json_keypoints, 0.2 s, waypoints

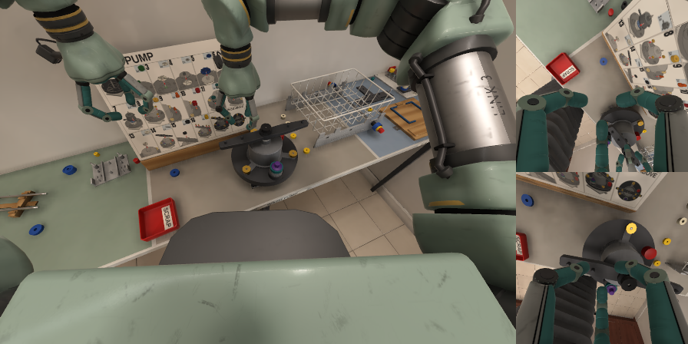R 476 26 231, 0 0 -100, 8 -100 0, 43, tips 0 -30 146, 26 15 146, -26 15 147. L 441 279 291, 0 -1 -100, 95 31 -1, 44, tips 0 30 132, 26 -15 132, -26 -15 132. Base. Camera 96 -1 557, 53 -2 -85, -4 -100 0
{"right": {"points": [476.2, 26.4, 350.8, 473.3, 57.6, 230.7, 478.4, -5.6, 230.9], "thumb": [0.0, -29.6, 146.5], "index": [26.0, 14.7, 146.5], "middle": [-25.6, 14.9, 146.5]}, "left": {"points": [441.1, 280.1, 411.0, 471.0, 289.1, 290.9, 410.2, 269.4, 291.2], "thumb": [0.0, 30.1, 132.5], "index": [26.2, -15.1, 132.4], "middle": [-25.6, -14.7, 132.1]}, "base": [0.0, 0.0, 0.000]}

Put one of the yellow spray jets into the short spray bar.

{"right": {"points": [476.2, 26.6, 350.5, 473.4, 57.6, 230.4, 478.5, -5.4, 230.6], "thumb": [0.0, -29.3, 146.0], "index": [26.2, 14.8, 147.2], "middle": [-25.5, 14.9, 146.8]}, "left": {"points": [441.2, 280.6, 410.8, 471.1, 289.5, 290.6, 410.5, 269.9, 291.0], "index": [25.8, -14.7, 132.5], "middle": [-25.8, -14.5, 132.2]}, "base": [0.0, 1.3, 0.003]}
